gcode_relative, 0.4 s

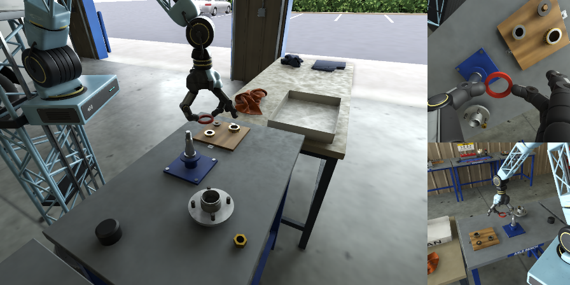R 613 -99 177, 1 0 -100, 90 43 1, 48, tips 0 -37 160, 30 104 172, 0 34 161, -30 104 172. Camera 666 -818 545, -3 83 -55, 100 2 -2

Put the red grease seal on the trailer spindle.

G91 G1 X-45.0 Y-50.3 Z2.0 A0.0 B0.0 C1.1 S33.4
M100 (thumb) 0.0 1.0 -0.5
M100 (index) 0.0 -6.5 3.4
M100 (middle) 0.0 -2.5 -1.0
M100 (ring) 0.0 -6.5 3.4
